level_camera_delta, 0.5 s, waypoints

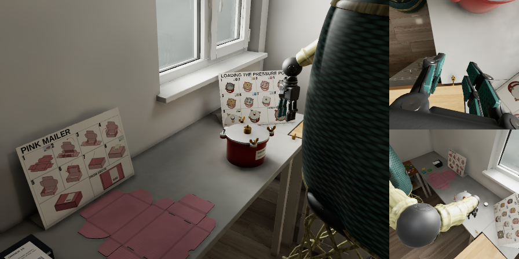R 431 640 1475, 0 100 0, -53 0 85, 44. Base. Camera 810, 0 44 90, 100 0 0

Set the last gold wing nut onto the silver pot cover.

R567555573500471500500 B500500500
